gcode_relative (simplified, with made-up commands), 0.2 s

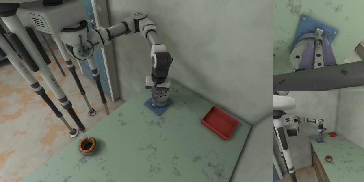R 656 30 111, 1 0 -100, -95 -32 -1, 16. Base. Camera 751 -406 624, -29 61 -74, 90 44 1

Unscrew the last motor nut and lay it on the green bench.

G91 G1 X0.1 Y0.0 Z0.0 A0.1 B0.5 C-25.5 S16.0
